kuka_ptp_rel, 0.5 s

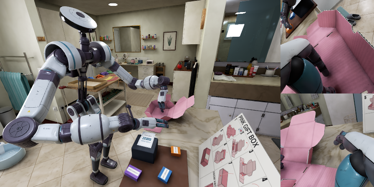R joints 39 53 -46 107 76 -28 35, 634 -117 64, -6 76 -64, 99 14 7, 119, tips 22 -44 131, 30 160 131, 5 159 132. L joints 42 32 -27 99 63 -85 -58, 655 175 28, 16 13 -98, -6 99 12, 16, tips 21 -33 153, 23 -83 155, 9 -54 93. Torso joints 537. Base. Camera 834 -812 585, -34 86 -38, 93 36 -3

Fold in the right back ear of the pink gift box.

R: PTP_REL {A1 5.53, A2 -4.75, A3 -2.39, A4 -6.91, A5 7.50, A6 -5.72, A7 -12.22}
R: SET_thumb({thumb_x 0.0, thumb_y 16.0, thumb_z 12.6})
R: SET_index({index_x -0.1, index_y -14.4, index_z 12.6})
R: SET_middle({middle_x -0.1, middle_y -14.9, middle_z 13.6})
L: GRIP(32.1)
